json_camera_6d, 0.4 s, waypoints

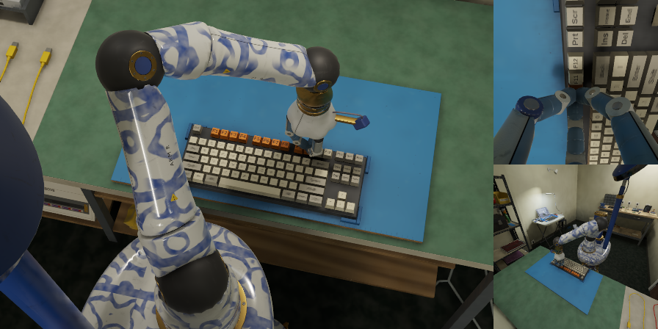R 122 -40 1382, 3 46 89, -69 65 -32, 0, tips 0 -7 147, 5 4 147, -7 4 147. Base. Camera 2132, -3 -46 -89
{"arm": {"position": [0.122, -0.040, 1.382], "rotation": [0.719, 0.606, -0.339, -0.694, 0.647, -0.316], "gripper": 0.000, "thumb": [0.000, -0.007, 0.147], "index": [0.005, 0.004, 0.147], "middle": [-0.007, 0.004, 0.147]}, "base": [0.000, 0.000, 0.000]}

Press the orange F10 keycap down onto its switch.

{"arm": {"position": [0.122, -0.039, 1.384], "rotation": [0.680, 0.641, -0.356, -0.733, 0.613, -0.296], "gripper": 0.000, "thumb": [0.000, 0.001, 0.143], "index": [-0.005, -0.003, 0.140], "middle": [0.004, -0.002, 0.141]}, "base": [0.000, 0.000, 0.000]}
